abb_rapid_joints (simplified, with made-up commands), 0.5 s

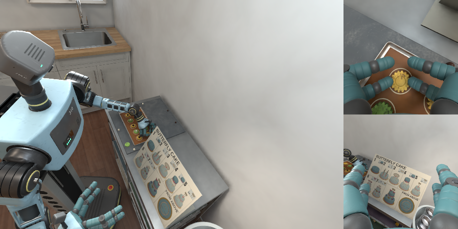R joints -8 7 58 144 -72 95 -141, 329 -267 399, 64 77 -7, 76 -60 26, 112, tips 19 -66 131, 19 66 131, -19 66 131, -19 -66 131. L joints -20 31 3 110 -130 50 -120, 448 282 29, 58 -34 -74, -50 -86 0, 16, tips 19 16 108, 19 -16 108, -19 -19 110, -19 19 109. Torso joints 765. Base. Camera 455 -445 988, 10 70 -71, 99 -1 14
T_ROB_R: MoveAbsJ [-7.8,6.9,58.1,143.7,-71.6,95.5,-141.3], v10, fine, tool0;
T_ROB_R: g_MoveTo 111.7;
T_ROB_R: Set_thumb [18.6,-65.8,131.2];
T_ROB_R: Set_index [18.6,65.7,131.2];
T_ROB_R: Set_middle [-18.6,65.7,131.2];
T_ROB_R: Set_ring [-18.6,-65.7,131.2];
T_ROB_L: MoveAbsJ [-20.2,31.4,3.4,109.6,-129.6,50.1,-120.5], v10, fine, tool0;
T_ROB_L: g_MoveTo 16.3;
T_ROB_L: Set_thumb [18.6,16.4,108.4];
T_ROB_L: Set_index [18.6,-16.0,107.7];
T_ROB_L: Set_middle [-18.6,-19.3,109.6];
T_ROB_L: Set_ring [-18.6,18.9,109.5];
Set_torso [765.3];
Set_base [0.0,0.0,0.0];

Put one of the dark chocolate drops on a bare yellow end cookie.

T_ROB_L: MoveAbsJ [-20.0,31.9,6.2,112.8,-131.6,53.2,-114.9], v50, fine, tool0;
T_ROB_L: g_MoveTo 34.3;
T_ROB_L: Set_thumb [18.6,25.5,110.1];
T_ROB_L: Set_index [18.6,-25.7,109.8];
T_ROB_L: Set_middle [-18.6,-25.3,109.8];
T_ROB_L: Set_ring [-18.6,25.8,109.6];
Set_base [-0.1,0.0,0.0];
